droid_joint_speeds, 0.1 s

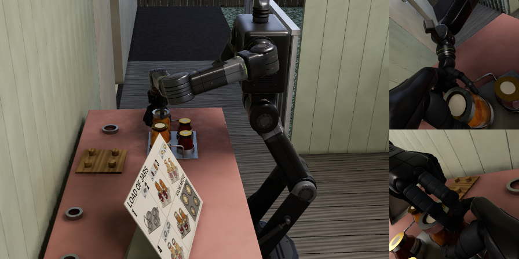R joints 12 37 -32 92 107 -46 -5, 386 -78 76, -34 85 -41, 93 37 0, 70, tips 15 10 125, 24 96 125, 7 94 125, -11 42 56, -22 41 51. L joints 79 21 -100 99 82 -42 -8, 383 -70 127, 1 1 -100, -8 100 0, 85, tips 14 5 124, 24 -95 126, 6 -95 125, -10 -40 61, -22 -40 55. Torso joints 392. Base. Camera 354 1930 1026, -5 -90 -44, -100 5 1

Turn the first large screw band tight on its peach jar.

[0.00, 0.00, 0.00, 0.00, 0.00, 0.00, 0.00, 0.42, 0.002, -0.009, 0.000, 0.002, 0.011, 0.000, 0.000, 0.000, 0.000, 0.000, 0.000, 0.000, 0.000, 0.000, 0.000, -0.20, 0.00, 0.12, 0.46, -1.73, -0.60, 2.44, 0.14, -0.014, -0.013, 0.000, 0.000, 0.000, 0.000, 0.000, 0.000, 0.000, 0.000, 0.000, 0.000, 0.004, 0.009, 0.009, -0.001, 0.000, 0.000, 0.00]
